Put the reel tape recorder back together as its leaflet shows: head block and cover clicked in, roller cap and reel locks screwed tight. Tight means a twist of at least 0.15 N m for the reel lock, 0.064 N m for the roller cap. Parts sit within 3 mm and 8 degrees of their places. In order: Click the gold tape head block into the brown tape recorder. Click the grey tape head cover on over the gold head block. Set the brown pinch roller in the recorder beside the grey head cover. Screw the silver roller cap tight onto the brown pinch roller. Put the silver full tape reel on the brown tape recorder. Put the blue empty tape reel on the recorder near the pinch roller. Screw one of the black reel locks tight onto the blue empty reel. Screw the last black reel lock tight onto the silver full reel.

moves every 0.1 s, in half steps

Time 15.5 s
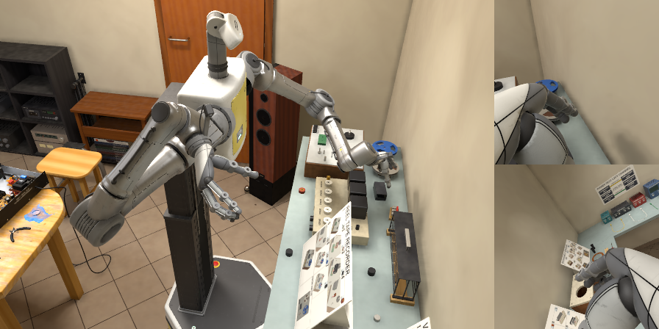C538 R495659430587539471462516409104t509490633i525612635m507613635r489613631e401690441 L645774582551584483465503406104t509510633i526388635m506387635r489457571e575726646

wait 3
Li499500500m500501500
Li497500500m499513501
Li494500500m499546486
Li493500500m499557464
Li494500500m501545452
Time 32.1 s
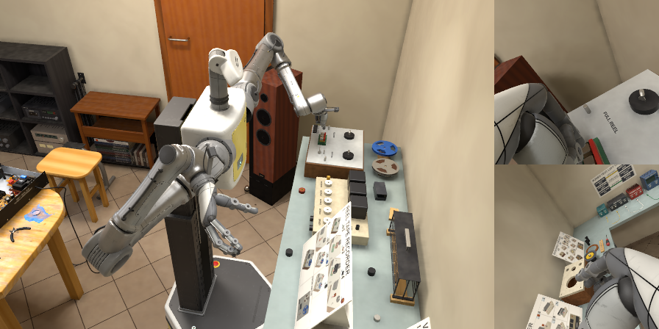C538 R495689431587539471462516409104t509490633i525612635m507613635r489613631e401720440 L593783688514599498480501402000t523448591i518443636m506453584r489457580e526691718

Lt500505495i501507498
Lt500503497i500503499m500500497r500500494
L500502504502500502500t500502498i500502499r500499495
L503512512502500508500
L505520516501500514500
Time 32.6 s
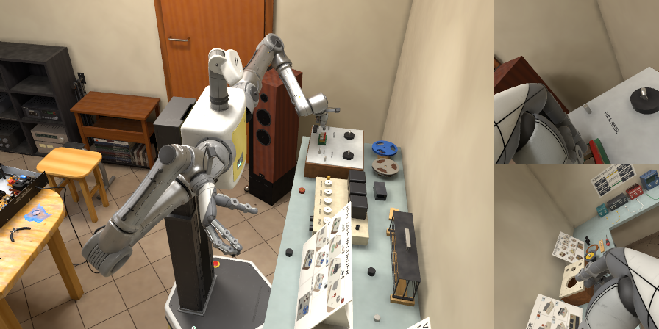C538 R494689431587539471462516409104t509490633i525612635m507613635r489613631e401720440 L594784689511599499480501402000t522452587i519449634m506453580r489457572e527692718

L507526518501500518500i500502500
L505526518503500516500e522518493
L502524510502500510500i500501500e514516497
L500518504i500499501e508512498
L496518502
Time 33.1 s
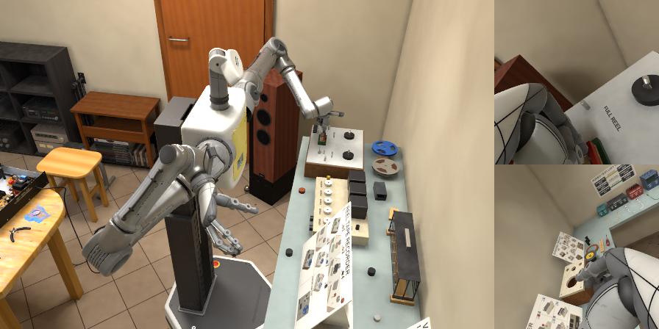C538 R495689431587539471462516409104t509490633i525612635m507613635r489613631e401720440 L595790692500600500480500402000t522452587i519450634m506453580r490457572e530696717

L496522500
L496528498
L498532498
hold
L498524498
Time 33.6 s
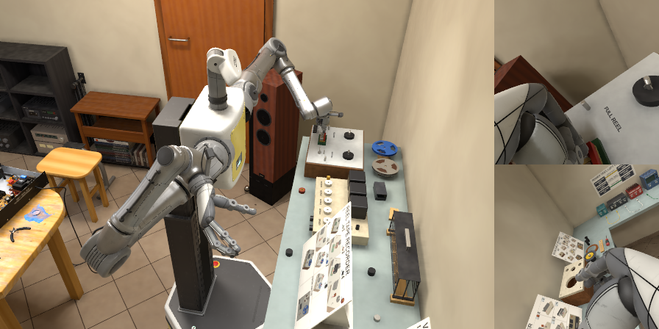C538 R493689430587539471462517409104t509490633i525612635m507613635r489613631e401720441 L595791693501600501480501402000t522453587i519452633m506453580r490457572e531697717

L498510498i499493502
L496498494i499495502
L495488488
L491484476i499495502
L490488464i500499500
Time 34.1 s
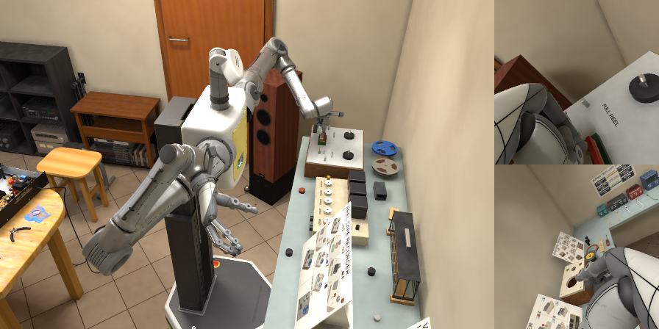C538 R495689431587539471462516409104t509490633i525612635m507613635r489613631e401720441 L594789689500600500479500402000t522452587i518446635m506453580r490457572e531696717

L490496462i500501500
L491504468i500501500
L495510480
L496516492
L496518500
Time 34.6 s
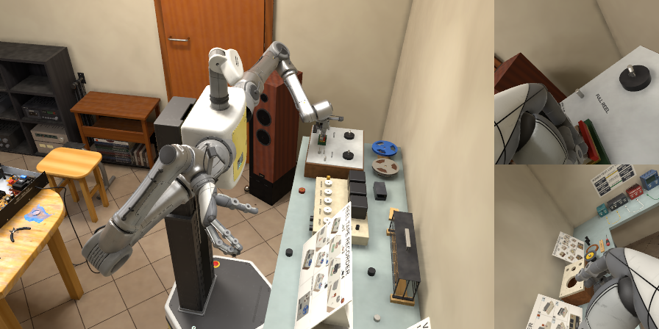C538 R495689431587539471462516409104t509490633i525612635m507613635r489613631e401720441 L593790683500600500480500402000t522452587i519450634m506453580r490457572e534701716

L496520500
L496526500
L498530500
hold
L498528498
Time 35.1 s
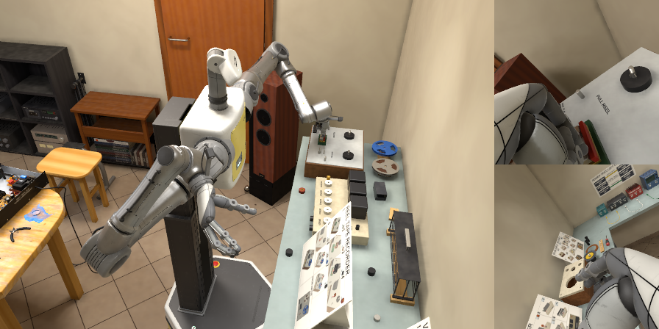C538 R494689430587539471462517409104t509490633i525612635m507613635r489613631e401720441 L592791683502600501480501402000t522453587i519452633m506453580r490457572e534701716

L498516498
L498498498i499496501
L498478500i499496501
L498456500i499495501
L496456500i500497501
